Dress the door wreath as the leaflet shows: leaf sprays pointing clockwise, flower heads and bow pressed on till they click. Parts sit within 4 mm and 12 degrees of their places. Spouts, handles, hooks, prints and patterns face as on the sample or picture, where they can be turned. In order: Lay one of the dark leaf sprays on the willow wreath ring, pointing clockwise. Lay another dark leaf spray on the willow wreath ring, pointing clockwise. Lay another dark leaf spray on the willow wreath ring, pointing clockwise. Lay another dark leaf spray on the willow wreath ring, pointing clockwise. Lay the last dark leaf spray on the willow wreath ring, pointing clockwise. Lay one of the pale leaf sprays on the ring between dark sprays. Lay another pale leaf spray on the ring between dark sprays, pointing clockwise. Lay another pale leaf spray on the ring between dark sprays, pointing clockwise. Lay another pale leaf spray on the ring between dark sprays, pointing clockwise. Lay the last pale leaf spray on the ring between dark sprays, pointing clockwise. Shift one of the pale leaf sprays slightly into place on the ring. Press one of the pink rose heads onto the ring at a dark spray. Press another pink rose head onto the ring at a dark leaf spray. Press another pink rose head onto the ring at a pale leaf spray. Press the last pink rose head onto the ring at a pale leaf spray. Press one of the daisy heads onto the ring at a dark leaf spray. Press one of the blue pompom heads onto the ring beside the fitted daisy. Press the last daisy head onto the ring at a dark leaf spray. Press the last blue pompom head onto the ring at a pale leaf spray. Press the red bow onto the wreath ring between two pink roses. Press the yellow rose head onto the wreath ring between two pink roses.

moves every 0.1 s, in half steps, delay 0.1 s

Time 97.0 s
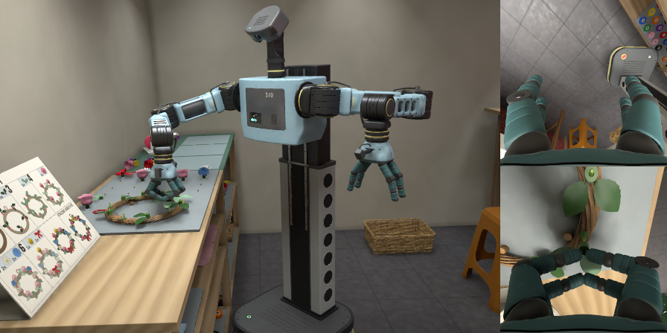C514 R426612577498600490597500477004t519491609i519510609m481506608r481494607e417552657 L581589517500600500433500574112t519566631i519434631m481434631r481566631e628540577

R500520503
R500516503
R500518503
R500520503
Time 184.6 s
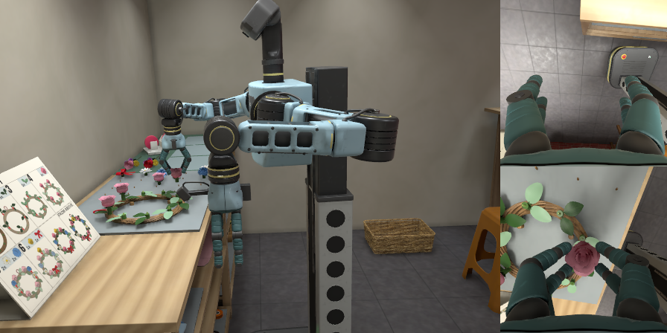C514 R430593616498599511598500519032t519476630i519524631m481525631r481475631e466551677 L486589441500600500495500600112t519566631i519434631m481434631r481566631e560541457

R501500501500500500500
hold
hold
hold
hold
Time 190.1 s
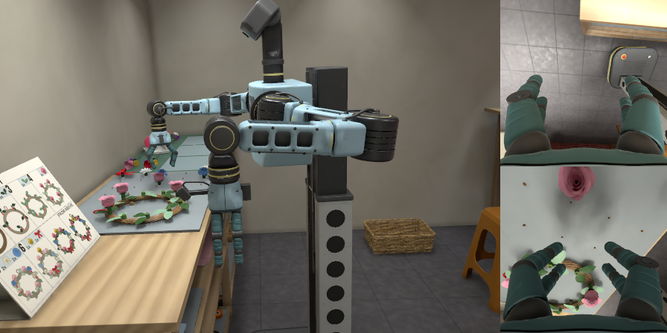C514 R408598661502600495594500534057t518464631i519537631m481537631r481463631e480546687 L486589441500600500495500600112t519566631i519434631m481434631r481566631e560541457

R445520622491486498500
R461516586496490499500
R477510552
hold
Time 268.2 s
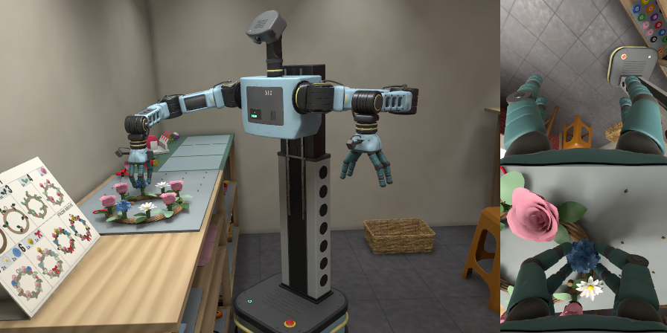C514 R394608630497600500514500599029t519478630i519523630m481522631r481477630e414547705 L582589547500600500432500573112t519566631i519434631m481434631r481566631e629541607

Rt500513496i501479492m501480493r501522492
R502506504t500517494i501473489m501474490r501527489
Rt499518494r501528489
R502510504
R502512504
R502514504
R502514504
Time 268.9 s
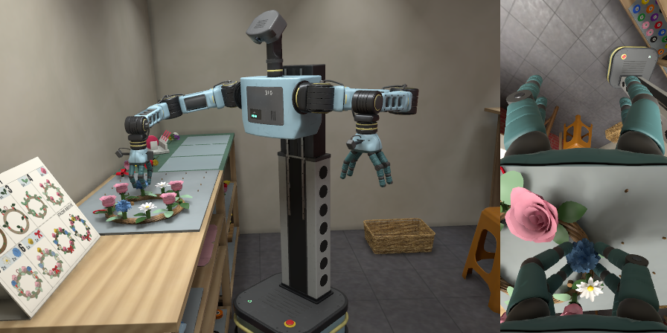C514 R394609630497600500514500599028t519478630i519522630m481522631r481477630e414547704 L582589547500600500432500573112t519566631i519434631m481434631r481566631e629541607

hold
hold
hold
R500504503t500509498i500486496m500487496r500514496
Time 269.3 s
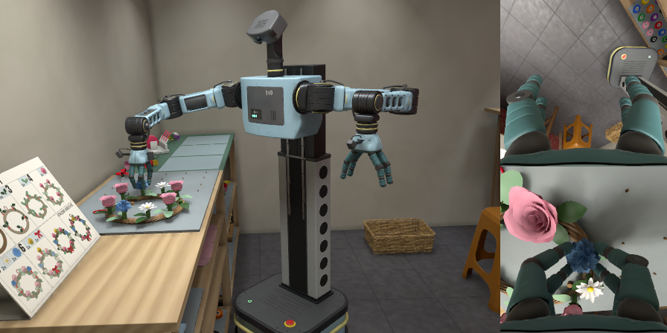C514 R394609630497600500514501599028t519478630i519522630m481522631r481477630e414547704 L582589547500600500432500573112t519566631i519434631m481434631r481566631e629541607

R500498503t500499500i500499500m500499500r500499500
R500496503t500498500i500502500m500502500r500498500
R500496503500500500500t500496500i500504500m500504500r500496500
R501492501t500489500i500511500m500511500r500490500
R501486501t499487501i500512500m500513500r500488500
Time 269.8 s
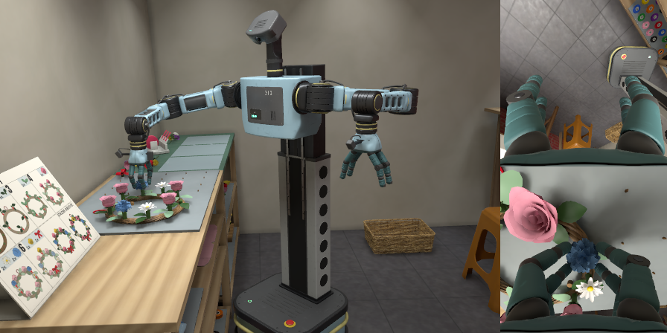C514 R394609630498600500514500599034t519475630i519526631m481525631r481474631e414547704 L582589547500600500432500573112t519566631i519434631m481434631r481566631e629541607

R500472503t499490501i500509500m500510500r500491500
R499460507t499496500i500504500m500505500r500496500
R491460522500508500500m500501500
R480468544500518500500t500501500
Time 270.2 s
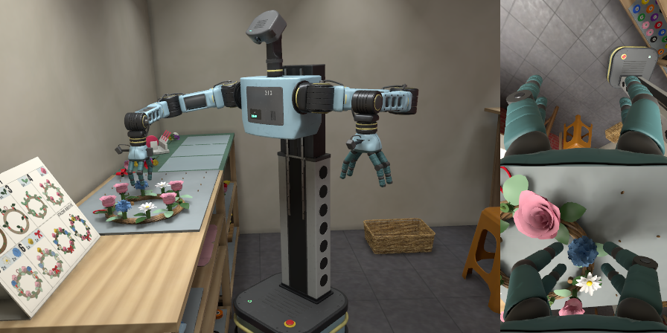C514 R394605631497600500515500599055t518464631i519535631m481536631r481465631e413546705 L582589547500600500432500573112t519566631i519434631m481434631r481566631e629541607

R460482577500534500500
R444492611501550499500
R430498636500560497500
R424498652499568499500
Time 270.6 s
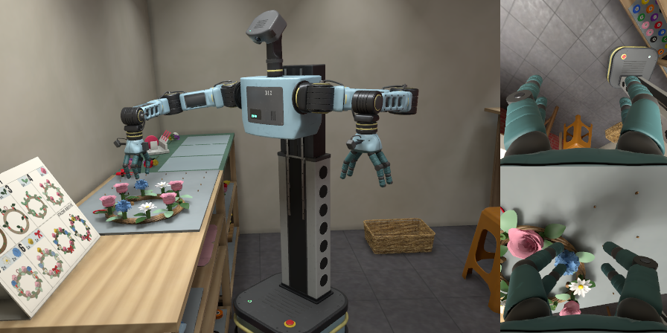C514 R387602643498600501534500594054t518465631i519535631m481535631r481465631e414544713 L582589547500600500432500573112t519566631i519434631m481434631r481566631e629541607

R421498657499570499500
R421498660500572500500
R420498659501572499500
R420500659501572499500
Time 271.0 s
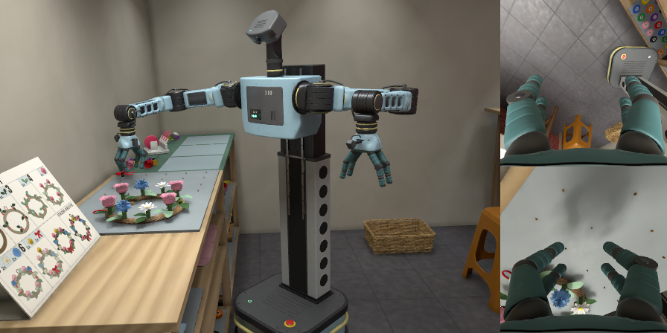C514 R372601672499600500571500570054t518465631i519535631m481535631r481465631e419542732 L582588547500600500432500573112t519566631i519434631m481434631r481566631e629541607

R418504660500572500500
R418506660500570500500
R420512659500570500500
R422518656501570501500
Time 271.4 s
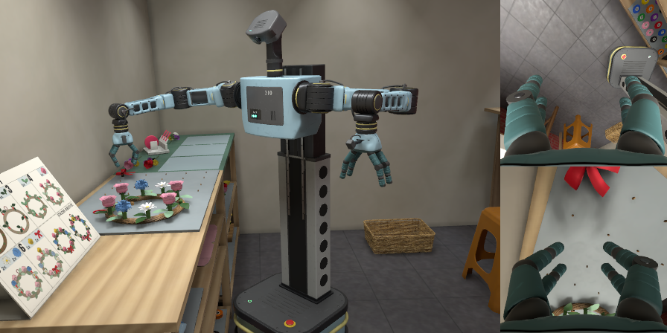C514 R360602694500600500591500541054t518465631i519535631m481535631r481465631e422541738 L582588547500600500432500573112t519566631i519434631m481434631r481566631e629541607

R430520641501564501500
R442520619500554503500
R459514584501538501500e492500482
R476510551501522501500
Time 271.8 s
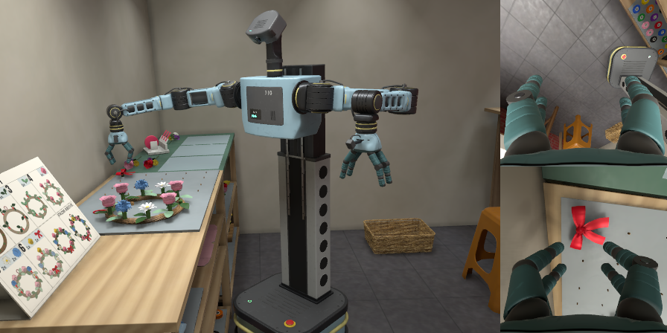C514 R349605717501600499600500507054t518465631i519535631m481535631r481465631e422542738 L582588547500600500432500573112t519566631i519434631m481434631r481566631e629541607

R487504523501510501500
hold
hold
hold
